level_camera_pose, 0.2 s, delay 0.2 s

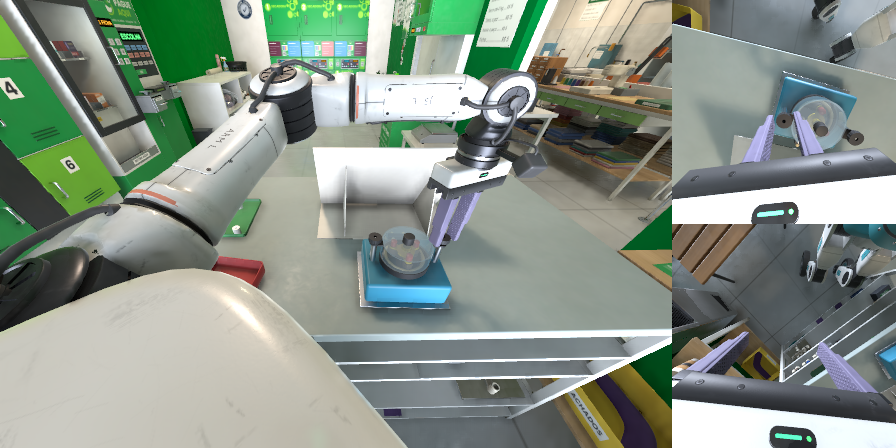R 466 185 -114, 0 100 0, -67 0 74, 128. L 228 316 351, 1 100 0, -93 1 -37, 36. Base. Head 48 39. Camera 1324, 0 63 78, 100 0 0
R616546222500600500433500574128 L557579338501600500407501463036 B500500500 E500500

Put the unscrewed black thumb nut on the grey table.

L557579338500600500412500548036
